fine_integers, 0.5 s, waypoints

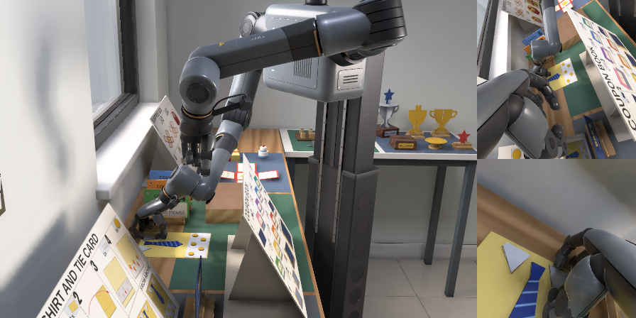R 492 -185 1, 0 0 -100, 68 -74 0, 16, tips 17 22 108, 26 66 109, 6 44 66, -13 41 59. L 539 206 334, 8 19 -98, 37 91 21, 10, tips 17 -28 107, 26 -65 109, 6 -44 74, -13 -40 67. Base. Camera 1070 1074 717, -55 -77 -32, -82 58 1
49250,-18519,96,29247,11399,65,1616,1698,2222,10783,2570,6608,10921,560,4367,6583,-1338,4138,5878,53927,20558,33401,5893,30301,3188,1019,1690,-2780,10723,2563,-6529,10909,560,-4370,7440,-1310,-4022,6692,0,0,0

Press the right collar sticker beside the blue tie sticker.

49218,-18623,-288,29251,11392,-11,2266,1696,1707,10815,2573,7119,10954,560,4368,6574,-1325,4141,5869,54032,20536,33361,5898,30313,3190,1071,1771,-2739,10687,2579,-6560,10947,560,-4378,7426,-1312,-4022,6702,-1,-9,4
